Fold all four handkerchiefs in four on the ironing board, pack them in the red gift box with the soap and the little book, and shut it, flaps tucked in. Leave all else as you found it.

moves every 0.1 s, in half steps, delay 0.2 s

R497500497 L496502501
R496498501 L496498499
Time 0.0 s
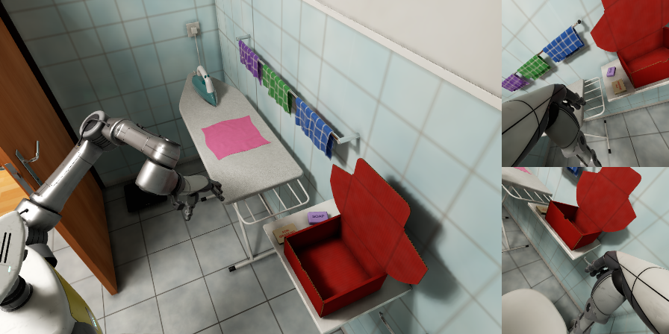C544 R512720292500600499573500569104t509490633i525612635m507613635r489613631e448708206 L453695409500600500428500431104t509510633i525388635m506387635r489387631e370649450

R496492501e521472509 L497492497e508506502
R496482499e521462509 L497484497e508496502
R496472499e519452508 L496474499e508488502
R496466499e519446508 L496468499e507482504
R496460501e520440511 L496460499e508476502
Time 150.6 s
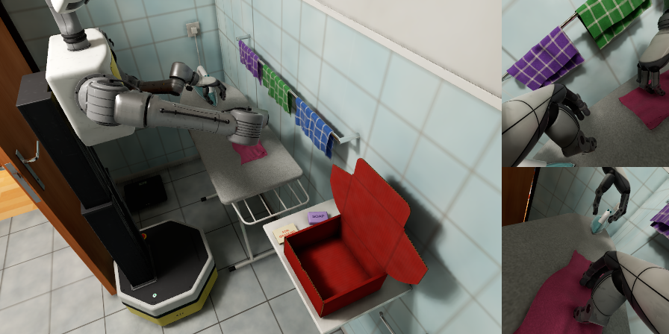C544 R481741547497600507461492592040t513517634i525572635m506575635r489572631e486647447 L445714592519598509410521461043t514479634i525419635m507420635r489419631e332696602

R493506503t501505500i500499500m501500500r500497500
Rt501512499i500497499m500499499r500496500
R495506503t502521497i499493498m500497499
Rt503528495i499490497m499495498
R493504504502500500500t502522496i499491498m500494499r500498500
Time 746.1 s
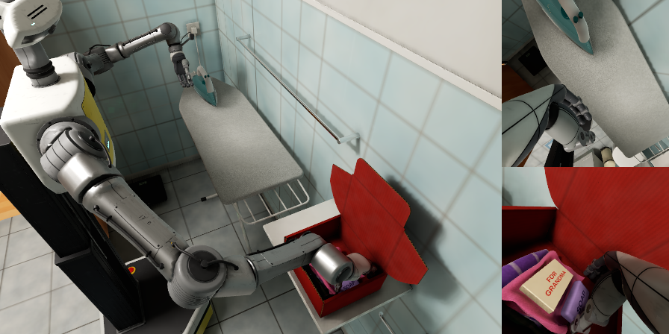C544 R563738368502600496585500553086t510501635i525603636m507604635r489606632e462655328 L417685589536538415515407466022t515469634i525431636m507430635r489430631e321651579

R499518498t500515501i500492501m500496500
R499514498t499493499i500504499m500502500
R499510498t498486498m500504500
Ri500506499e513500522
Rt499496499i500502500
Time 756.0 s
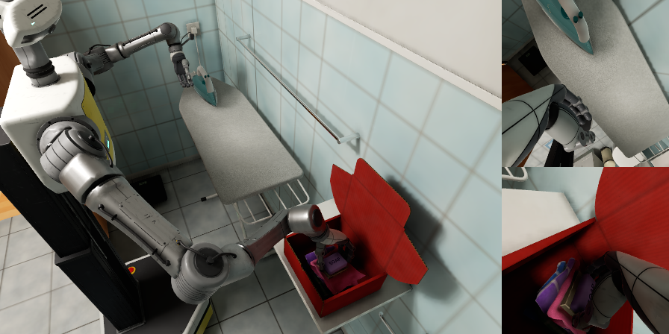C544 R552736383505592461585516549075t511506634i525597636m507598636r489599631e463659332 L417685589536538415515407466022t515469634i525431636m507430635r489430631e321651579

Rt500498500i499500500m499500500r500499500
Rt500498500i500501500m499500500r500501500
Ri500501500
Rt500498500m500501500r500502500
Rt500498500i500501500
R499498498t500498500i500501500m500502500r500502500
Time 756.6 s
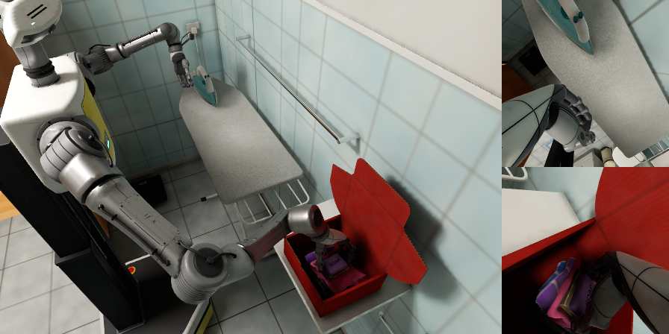C544 R552736383505592461585516549085t510501634i525602636m506601636r489602631e463659332 L417685589536538415515407466022t515469634i525431636m507430635r489430631e321651579

R497492497504500501500i500501500
R496484499506500499500t500499500i500501500
R494472501509502496500
R492458500513502497500e504482493
R488452497517500496500e498476481
R485448494522500493500t500501500i500499500m500499500r500499500
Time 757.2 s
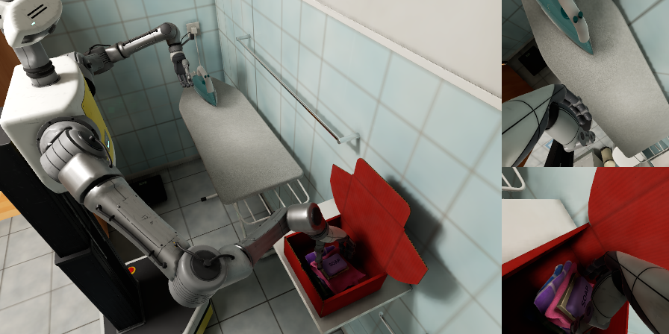C544 R551728384506595469586511550088t510499634i525603636m506603636r489604631e462655327 L417685589536537415515407466022t515469634i525431636m507430635r489430631e321650579

R478446489527502492500t500504501
R475444484531502491500t500509501i500496501m500498500r500498500
R472450481533500489500t500501500i500498500
R472456479532498487500t500502500r500498500
R470464479528498484500t500497499i500502499r500499500
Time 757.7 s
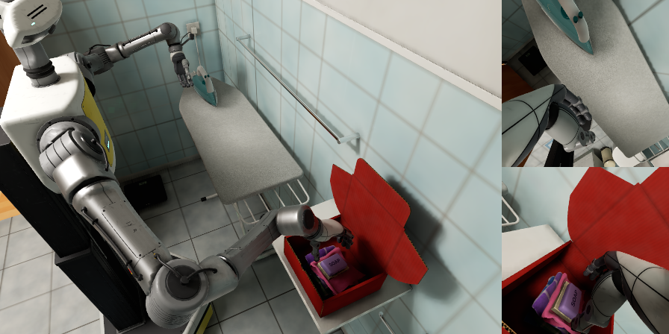C544 R546715383514599491586493550080t511505635i525600636m506601636r489602631e452648313 L417685589536537415515407466022t515469634i525431636m507430635r489430631e321651579

R472470479526498486500t500500499i500499500m500498500r500498500
R476480480523498489500t500502500i500498500
R481486483519498490500t500501500i500499500m500499500
R487494487512498493500t500499500i500499500
R490498491507498496500
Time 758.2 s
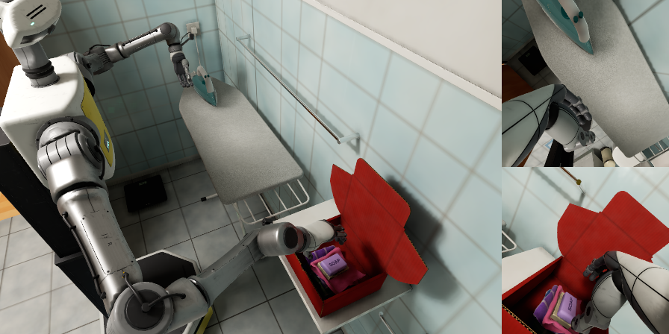C544 R540707380525596512583472548079t511504634i525599636m506599636r489600631e439648303 L417685589536537415515407466022t515469634i525431636m507430635r489430631e322651579

Rt500499500
hold
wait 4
R497504495
hold
R499502496
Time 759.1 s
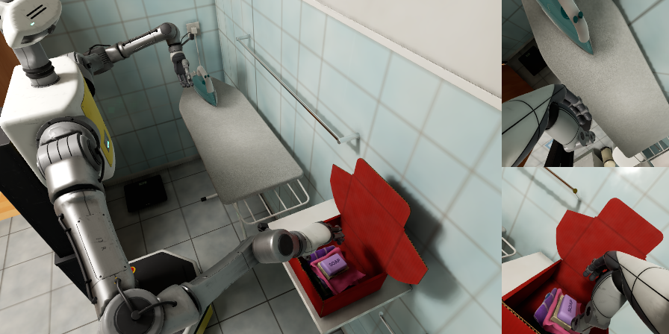C544 R539706379527595515582469548080t511503634i525599636m506599636r489600631e436649302 L417685589536537415515407466022t515469634i525431636m507430635r489430631e322651579

hold
B500499500
B501493500
B501482500
B502469500
B504458500
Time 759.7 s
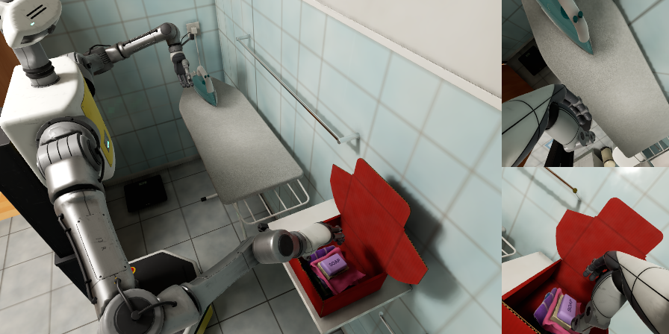C544 R540706378527595515582469548080t511503634i525599636m506599636r489600631e438649299 L418686588536537414515407466022t515469634i525431636m507430635r489430631e323651576

B505448500
R502504492502500500500 B505440500
R499502498 B505436500
B505435500
B505436499
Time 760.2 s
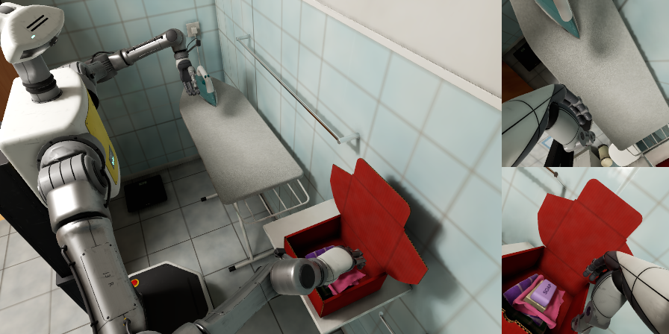C544 R554707351527595516582469548080t511503634i525599636m506599636r489600631e451649274 L432685561536538415515407466022t515469634i525431636m507430635r489430631e336651551

B505440499
B504448499
B503457500
B502468500
B501481500
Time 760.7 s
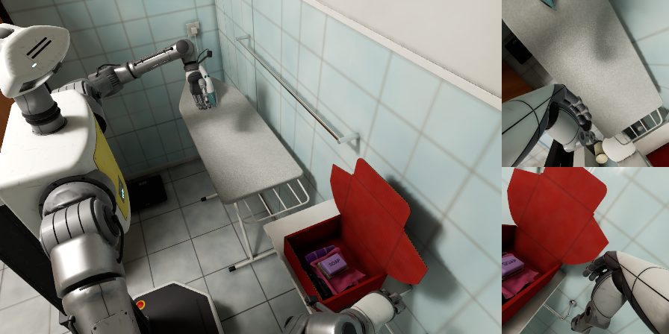C544 R567707326527595516582469548080t511503634i525599636m506599636r489600631e465649248 L445685536536538415515407465022t515469634i525431636m507430635r489430631e350651525

hold
hold
hold
hold
hold
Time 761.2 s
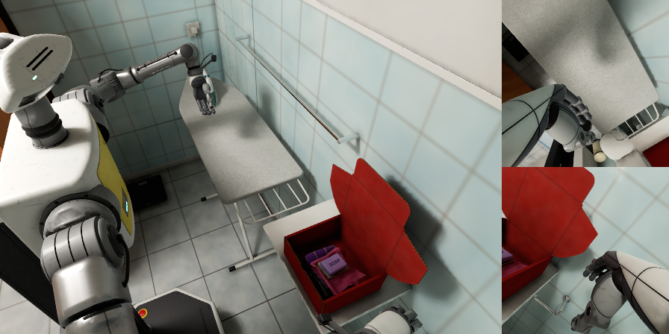C544 R569706322527595515582469548080t511503634i525599636m506599636r489600631e467649244 L447686532536537414515407466022t515469634i525431636m507430635r489430631e353651521

hold
hold
hold
hold
hold
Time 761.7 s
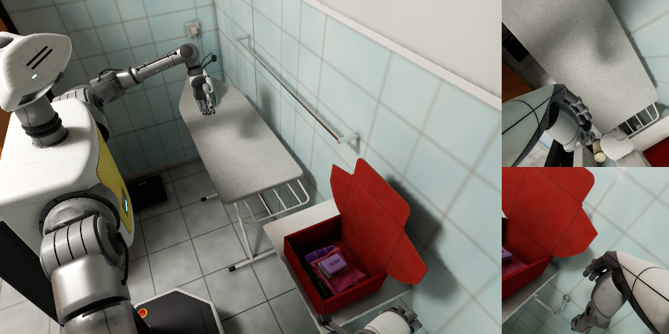C544 R570707321527595516582469548080t511503634i525599636m506599636r489600631e467649244 L448685530536538415515407466022t515469634i525431636m507430635r489430631e353651521

R499500496502500500500m500499500 L500498490502500499500
R501500494504500501500t500501500i500499500r500499500 L506498483503500497500i500499500m500499500r500499500
R503498495505502503500t500504500i500498500 L514498476504502493500
R505494495509502506500t500501500i500499500m500499500 L521498470507502489500t500501500
R509492496513502507500t500502500i500499500r500498500 L528500461510504484500
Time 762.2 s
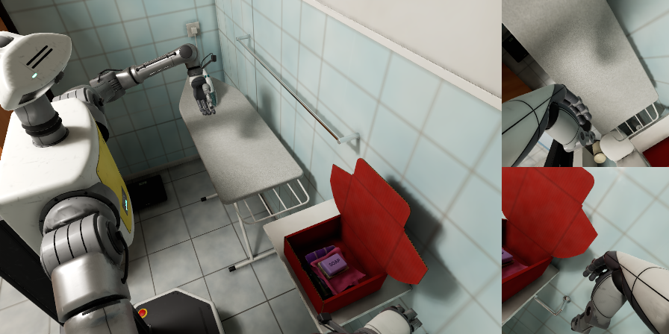C544 R570706321526595517582469547079t511503634i525598636m506599636r489599631e467648244 L449685529536538415514408464022t515469634i525430636m507430635r489429631e352652520

R512490494517504508500t500507500i500496500m500497499r500497500 L536500451511504480500t500502500i500499500m500499500r500499500
R514490495520504511500t500502500i500498500m500497500 L547498441514504476500
R515488497522504511500t500504500i500498500r500497500 L554498435517504473500i500499500m500499500r500499500
R517486496522504511500t500499500r500499500 L559500432517506471500t500501500i500499500m500499500r500499500
R517486498524504514500t500502500i500499500r500497500 L561500432517506469500i500499500m500498500r500499500
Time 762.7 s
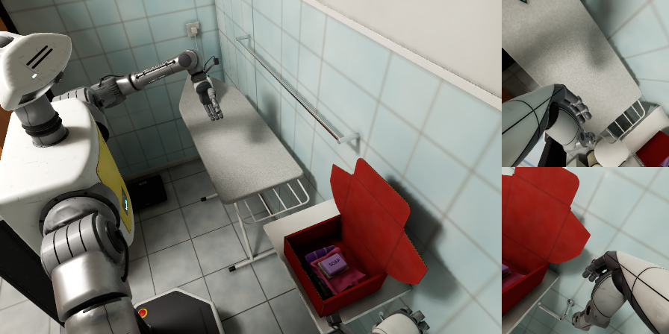C544 R573704321519594530586469541070t512509634i525595636m506596635r489596631e471643244 L459685518539541418497411455026t515470634i525429636m507429635r489428631e353659518

R519486498524506514500t500508500i500496500m500497500 L563498433517506469500t500501500i500498500r500498500
R518486500524506514500t500502500i500498500r500497500 L563498433517506469500t500501500
R518488502524504514500t500501500m500499500r500498500 L565500433517506469500t500502500i500498500m500499500r500498500e546558472
R521488497524504512500t500505500i500496500m500497500r500497500 L564502435517504471500e548560468
R526488487518508510500t500499500i500497500e541470528 L557500441516504475500t500502500i500499500m500498500r500499500e533536481
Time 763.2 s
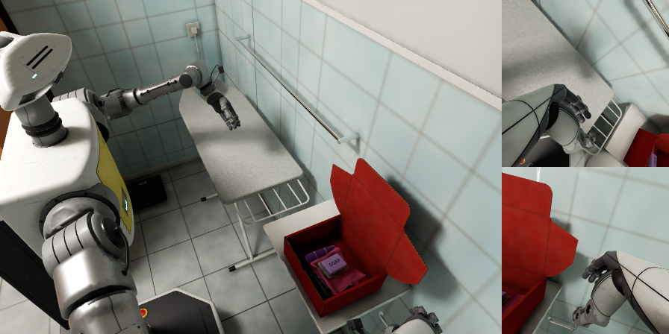C544 R578700323508586550592473530063t512513634i525592636m506593636r489592631e479631247 L478685499546543422468426441029t515472634i525426636m507427635r489426631e360671512

R518490494516506510500t500503500m500498500e517526516 L549500450514504476500i500499500r500499500e541542475
R508496502518500512500t500499500i500499500m501499500r500499500e507562514 L546500453513504478500
R511490505522500511500t500501500r500498500 L554500445514504476500t500501500i500499500m500499500r500499500
R518492500524502514500t500505500i500496500m500497500r500497500 L564502439517504473500t500501500i500499500r500499500
R522492501524504514500t500501500i500497500m500497500 L570504438517504471500t500502500i500499500m500499500r500499500
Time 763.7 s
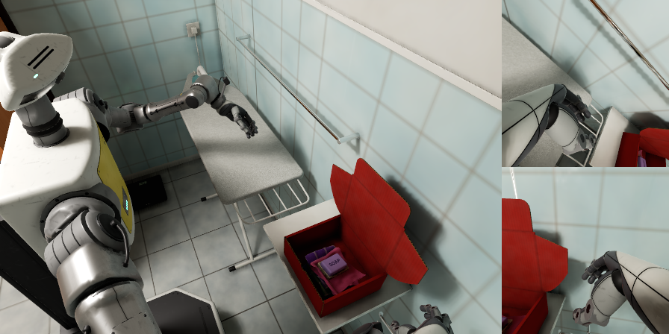C544 R582696324504578563595477522058t513515634i525589636m507590636r489590631e481633250 L491685488551543425453441434033t515474634i525425636m507425635r489424631e370682505

R522490503524504514500t500502500m500498500r500497500 L574504439517506471500i500499500r500499500
R523490505522504511500t500508499i500495499m500497499 L578504440514504475500i500499500m500499500r500499500
R523490507520504511500t500501500i500498500m500497500r500498500 L582502441511504478500t500501500i500499500m500499500r500499500
R526488510520504511500t500501500i500498500m500498500 L587504442511504480500t500501500i500499500m500499500r500499500
R528486513520504511500t500498500r500498500 L593504444513502480500t500501500i500499500m500499500r500499500
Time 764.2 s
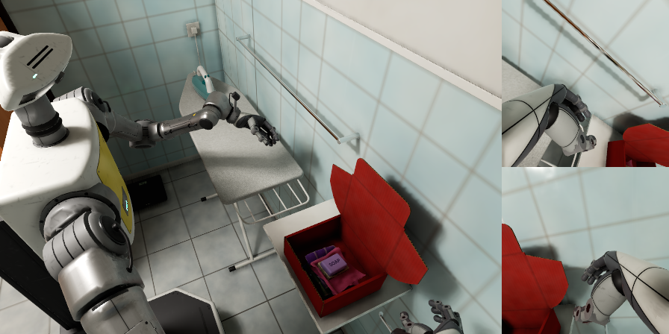C544 R589692327498562578598485515046t514522634i525583635m507586635r489585631e484644255 L514686471557540428437466430036t514475634i525423636m507423635r489423632e386693492

R527488517520504511500 L597506445513502480500t500501500i500499500m500499500r500499500
R526490518520504511500i500499500m500498500 L595506444511502480500t500501500i500499500m500499500r500499500
R523490518520506511500m500499500r500498500 L588504447511502480500t500501500i500499500m500499500r500499500
R519492517520506511500t500505500i500497500m500499500r500497500 L578504448513502480500t500501500i500499500r500499500
R512494517520504511500t500501500i500499500m500499500r500499500 L564504447513504480500t500501500i500499500m500499500r500499500
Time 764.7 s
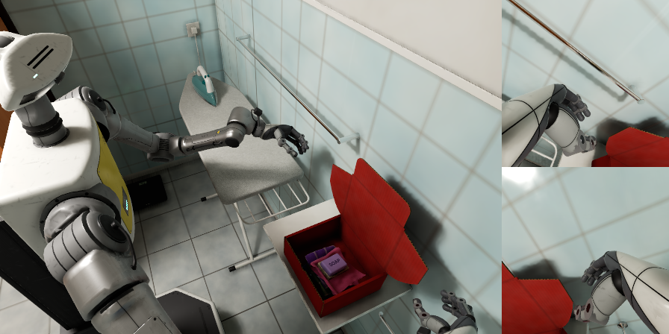C544 R597689333495546589599494509047t514520634i525582635m507584635r489583631e489650262 L539686458561537430430485430039t514477634i525422636m507422635r489421632e406697478

R506496518518504510500r500498500 L551504448510502482500t500501500e548500460
R500498518511504507500t500506499i500496499m500497499 L540502452507500487500
R493500523506502501500t500500501i500499500m500499500e518500521 L528504451504500493500
R489500530t500501500e516498520 L521500454
R486500534t499497500m500498500 L518500457e531490481
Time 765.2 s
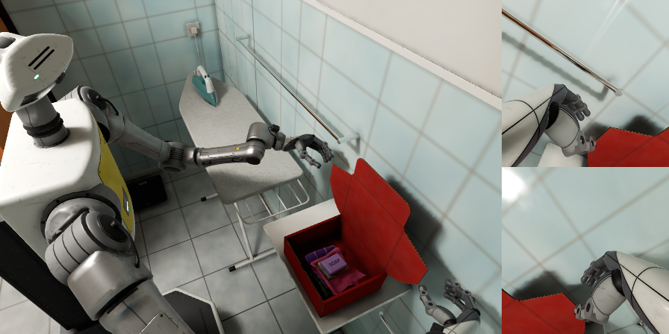C544 R598687339495534594600500506039t514525634i525578635m507581635r489580631e491652266 L553687445564534431427500432041t514478634i525421636m507421635r489420632e416699466

R484500533m500498500 L514500464e528488494
R484502531 L511502472e523488499
R486500525 L507500477e519490496
R487500520 L506500481e517490496
R491500512 L503500486
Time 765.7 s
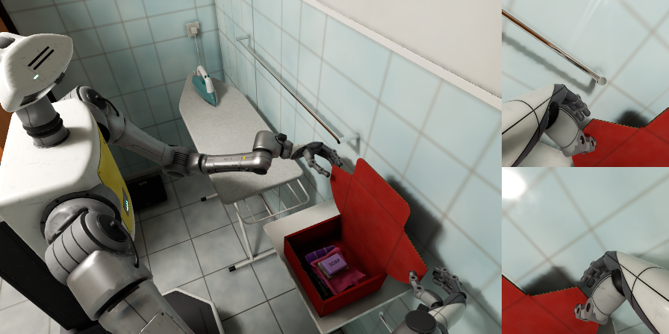C544 R595687348495534594600500506042t514522634i525579635m507580635r489580631e491651265 L557687438564534431427500431041t514478634i525421636m507421635r489420632e421698462

R494502507 L500500490
hold
hold
hold
hold
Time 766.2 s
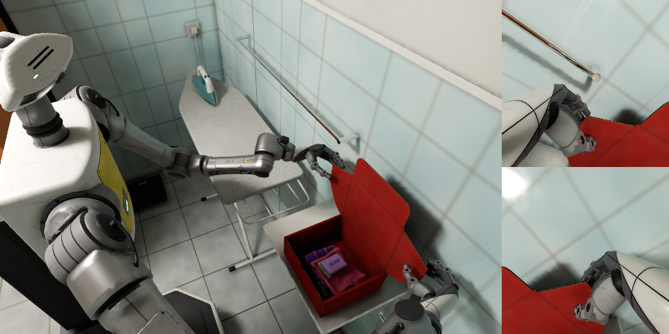C544 R594687351495534594600500506042t514522634i525579635m507580635r489580631e491650265 L557687436565534432427500431041t514478634i525421636m507421635r489420632e422698461

hold
R497500495 L497500495
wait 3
Rt500503500i500498500m500497500r500498500 L499500496t500499500i500502500m500501500r500502500
Rm500499500 Lt500494499i500504499m500502499
Rt500501500i500499500 Lt500499500i500502500m500502500
Rt500501500m500499500 Lt500498500i500502500
Rt500505500i500497500m500498500r500497500 Lt500495499i500503499m500502500r500503500
Rt500502500m500497500 Lt500498500i500502500m500502500
Ri500499500m500499500 Li500501500m500501500
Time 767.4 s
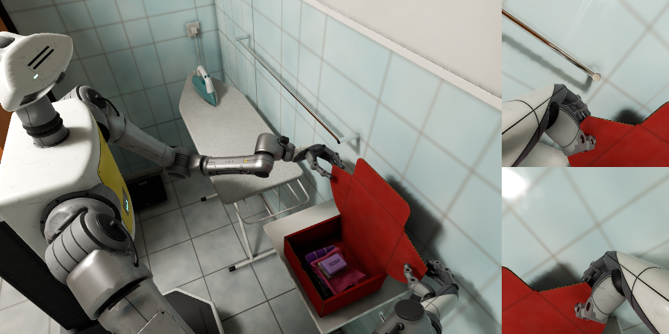C544 R594687351495534594600500506037t514524634i525578635m506578635r489578631e491650265 L557687436565534432427500431035t514475634i525424635m507423635r489422632e421698461

Rt500505499i500497499m500498499 Lt500496500i500503500m500502500
Rt500502500i500498500m500497500r500497500 Lt500499500i500502500m500503500r500503500
Rt500499500i500501500m500500501 Li500500501m500501500
Rt500503500i500498500m500499500 Lt500496500i500502500m500501500
Rt500501500i500498500m500498500 Lt500502500i500501500
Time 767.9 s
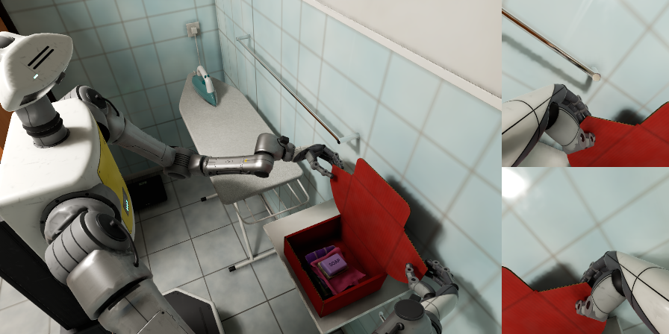C544 R594687351495534594600500506029t515529634i525574635m506574635r489574631e491650265 L557687436565534432427500431028t515471634i525428635m507426635r489426632e421698461

Rt500501500i500499500m500499500 Lt500497500i500503499m500502500
Rt500505499i500498500m500497500 Lt500501500i500499500
Rt500498500i500501500m500501500 Li500499500
Rt500502500i500499500m500499500
Rt500498501m500499500r500498500 Lt500498500i500503500m500503500r500503500
Rm500499500r500497500 Li500501500m500501500
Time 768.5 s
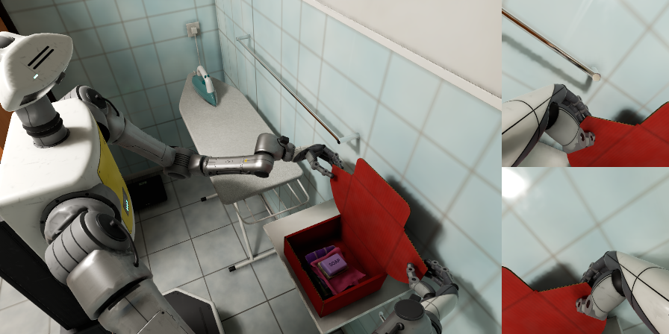C544 R594687351495534594600500506026t515530634i525572635m506573635r489572631e491650265 L557687436565534432427500431026t515470634i525428635m507428635r489428631e421698461

Rt500503500i500499500m500499500 Lt500501500m500501500r500501500
Rt500501500i500500501m500499500 Lt500501500r500501500
Ri500501500m501500500 Lt500497500i500503500m500502500
Rt500504499i500498499m500498499 Lt500500501i500501500m500501500
Rt500501500i500498500m500499500 Lt500499500
Rt500501500i500499500
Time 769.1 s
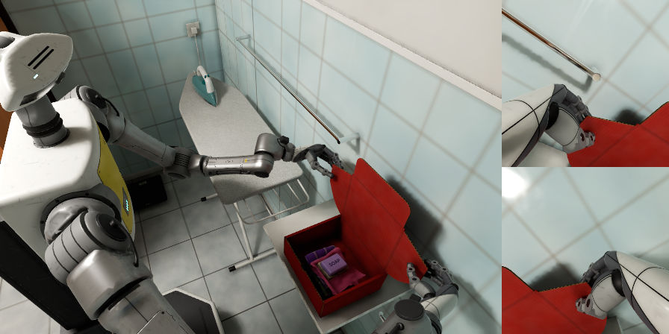C544 R594687351495534594600500506021t516533634i524570635m507570635r489569631e491650265 L557687436565534432427500431022t515468634i525431635m507431635r489431631e421698461

Rt500505499i500498500m500499500 Lr500499500
Rt500499500i500499500m500499500 Li500501500
Rr499498500 Lt500498500i500503500m500503500r500502500
Rt500501500i500499500 Li500501500m500501500
Rt500499500i500499500m500499500r500499500 Lt500493498i500503499m500502499
Ri501500500m500500501r500499500 Lt500499500i500501500m500501500
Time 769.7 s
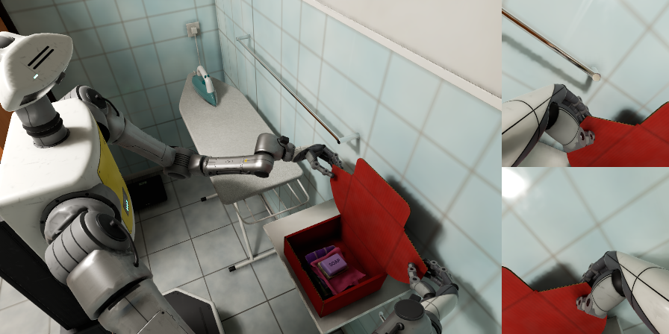C544 R594687351495534594600500506020t516533634i524569635m507569635r489568631e491650265 L557687436565534432427500431019t516467634i525432635m507432635r489431632e421698461

Rt500503500i500498500m500499500 Lt500499500
Rt500508498i499496499m500498499 Lt500497500i500502500m500501500
Rt500499501i500500501m500498500 Lt499503501i500499500m499500500
Rt499497501i500501500m500500501 Lt500499500i500502500m500501500
Rt500501500i500499500m500499500r500497500 Lt500502501i500500501r500502500
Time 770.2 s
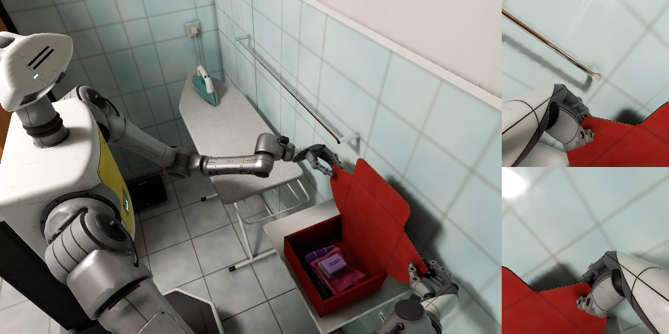C544 R594687351495534594600500506012t517538633i524565635m507568635r488567631e491650265 L557687436565534432427500431013t516463633i525434635m507434635r489433631e421698461

Rt500500501i500498500m500498500r500499500 Lt500499500i500499500m501500500r500503500
Rt499500500i500501500m500499500r500498500 Lt500495499i500502499m500501500
Rt500504499i500498499m500498499 Lt500501500i500501500m499500500
Rt500501500i500499500m500498500 Lt500497500i500503500m499501500
Rt500502500m500499500 Lt500494498i499504499m500502499
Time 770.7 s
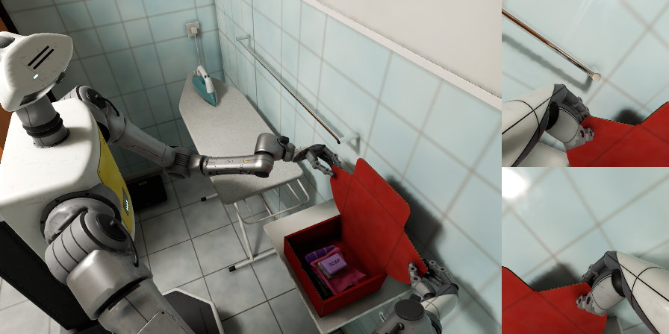C544 R594687351495534594600500506013t516537634i524566635m507566635r488565631e491650265 L557687436565534432427500431011t517462634i525435635m506434635r489435631e421698461

Rt500505499i500498500m500499500 Lt501491497i499505498m500503499
Rt501510497i500495498m500497499 Lt499502500i500499500m500499500
Rt500500501i500498500m500497500r500497500 Lt499501501i500499501m500499501r500504500
Rt499497501i500501501m500501500r500495500 Lt500497499i500502500m500501500r500503500
Rt500501499i500500501m500501500r500498499 Lt500493498
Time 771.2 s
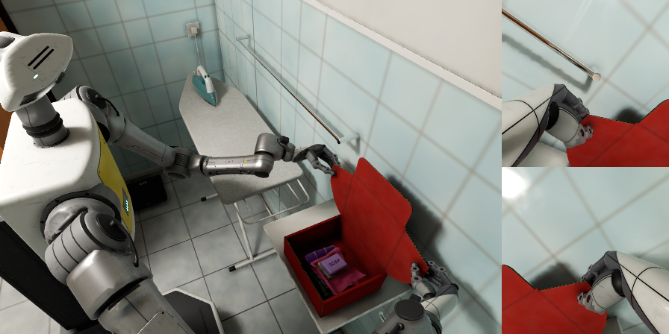C544 R594687351495534594600500506003t517543633i525561634m507562635r488564632e491650265 L557687436565534432427500431008t517460633i524437635m506435635r489436632e421698461

Rt500507497i500497499m500499499r500498499 Lt500494498i500503499r500502499
R497500497t500507497r500498499 Lt500495499r500503499
Rt500506499i500497499r500499500 Lt500495499
Rt500505499m500499500 Lt500495499m500501500r500502499
Rt500505499r500498499 Lt500495499i500502500
Rt500505498i499498499m500498500 Lt500495499m500501500
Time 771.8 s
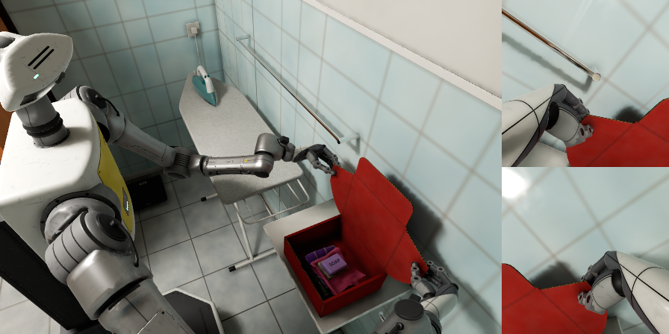C544 R594687351495534594600500506001t517544633i525560634m507562634r488563632e491650265 L557687436564534431427500432001t517456633i524440634m506438634r489437632e421698461

Rt500506498 Lt500495498i499503499m500501500
Rt500506498 Lt500494498i499504499m500502500
Rt500506498 Lt500494498
Rt500506498 Lt500494498
Rt500506498 Lt500494498
Rt500506498 Lt500493498
Rt500506498 Lt500493498
Rt500506498 Lt500493498
Rt500506498 Lt500493498i500504498m500502499
Rt500506498 Lt500493498
R497500495t500506498 L497500495t500493498
R493500494500502500500t500506498 L494500492502498500500t500493498i499504499e507494506
R489500493500506500500t500506498 L490500491502494500500t500493498e503498503
R484500490502508500500t500506498 L484500488500492500500t500493498e497504493
R480502489502510500500t500505498 L481500485500490498500t500493497e495508485
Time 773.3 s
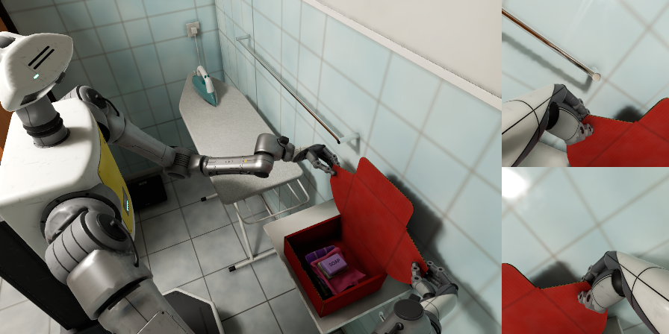C544 R593687351497534594600499504000t518544633i524560634m507561635r488563631e491649264 L557687435566534433428500430000t518456633i524441635m506439635r489437632e421698461

R478502491502510499500t500506498 L479502483500488498500t500493497e492510480
R475502492502512499500t500506498i500499500 L479502483500488498500t500493497e493510478
R475502492502512499500t499506498 L481502483502490499500t500493498e495510478
R474502496500510498500t499505499m500498499 L482502481502490499500t500493498e495508476
R476504498502510500500t499505499 L483502477500488498500t500493498e497508477
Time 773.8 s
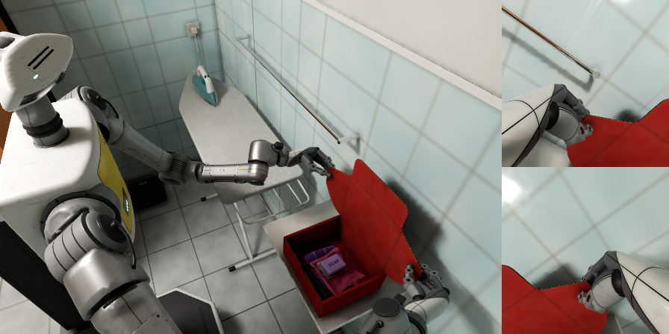C544 R589687349505533594600498495001t518544633i524560634m507561635r488564632e488642257 L552687433572534439435502424000t518456633i524441635m506439635r489436632e416702455

R475502500502510500500t499505499 L483502476500488498500t500493497e497506477
R473504500502510500500t499505498i500497499m499497498 L486502474500490498500t500494498i500505498e500506475
R473504502502510499500t499505498 L487502474500490498500t500494498r500502499e500504475
R475504502502510499500t499505498m500496499 L487502474499490498500t500494498e501504480
R476504505502510500500t499504499 L488502473499492498500t500494498i499505498e502502482
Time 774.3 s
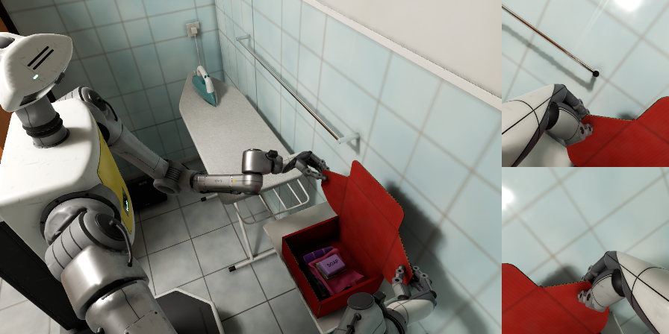C544 R583687348515532593599497485000t518545633i525560635m506562634r488564632e487633255 L548687430578533448443504418000t518455633i525441635m506438635r489437632e413706448

R476506507502508500500t499504499 L490502473500492498500t500494498r500501500e504500484
R480504506500506500500t499504499r500499500 L493502476500494498500t500495498i498506498e506498493
R485506505500504500500t499504499i499496499 L496502481500496498500t500495498e509496504
Rt499504499 L499502485500498500500t500495498r500501500e510494509
Rt499504499r500499500 Lt500495499e510494509
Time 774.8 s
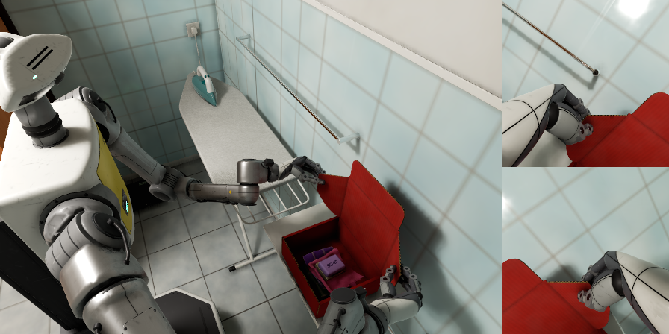C544 R578687349524531592597496476000t518546633i525561635m507561635r488562631e488629254 L545687425583531454451504413000t518455633i524440635m506439635r489438631e412707444

Rt499504498 Lt500495499m500501500
Rt499504498 Lt500494498r500501500
Rt499504498 Lt500494498
Rt499504499r500499500 Lt499495498
Rt498504499 Lt499495498i499507498
Rt498504499 Lt499495498
Rt498504498r500499500 Lt499494498
R495504503t498504498 L502502492500500500500t499494498r500501499
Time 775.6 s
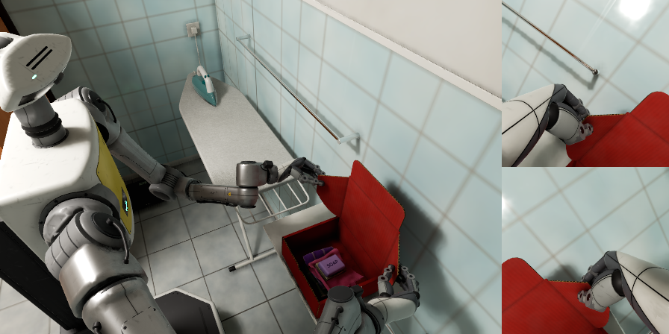C544 R578687349524531592597496476000t518545633i524561635m507561635r488561631e488629254 L545687425583531455451504413000t518455633i524440635m506439635r489439631e412707444

R493504504500502502500t498504499 L500502490500498502500t499494498e514492509
R490504508499506504500t498505499r500499499 L499500485499496504500t499494498r500501500e518490510
R487502511498508508500t498505498 L500500482499492506500t499494498r500500501e521490505
R484504515498508508500t498505498 L499500477497490505500t499494498e523490497
R486504515499510506500t498505498 L501500478497490505500t499494498r500502499e524490493
R486504517500510502500t498505498 L504502476499490504500t499494498e525490491
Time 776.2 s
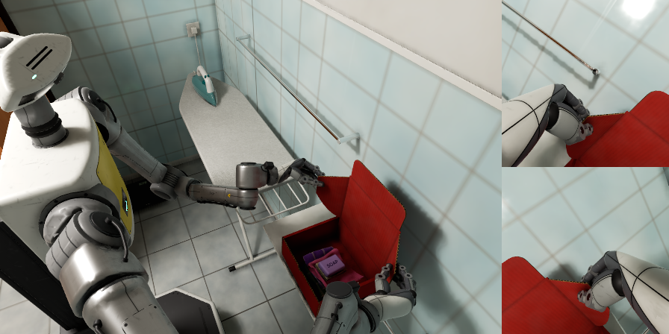C544 R576687351528533590595499470000t518545633i524561635m507560634r488560631e489625255 L545687423585533459456501410000t518455633i524440635m506439635r489439632e414706444

R488504518500510502500t498505498e528502529 L506502475501488502500t499494498e524490493
R488506518500510502500t498505498m500499499e528502529 L504502474500490500500t499494498e524488495
R490506518500508502500t498506498e528504529 L506502475500492500500t499494498e523488497
R490506516500506500500t498506498m500499500e526504529 L505502479502494500500t499494497e522488501
R493506513500504500500t498506498e526502529 L505504481502496500500t499493497m500499500r500499500e523488507
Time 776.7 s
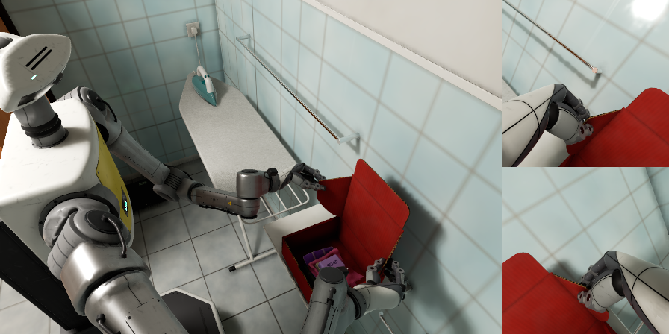C544 R573687354537534586592500461000t518544633i524561635m507560634r488560631e493623258 L545687419588534467465500406000t518456633i524440635m506439635r489441630e418704441

Rt498506498e523502526 L505504487500498500500t499493498i500506498m500501500e518490510
Rt498506498 Lt499493498e514492509
R497506505t498506498 Lt499493498
Rt498506498 Lt500493498
R497506503t499507498 Lt500493498
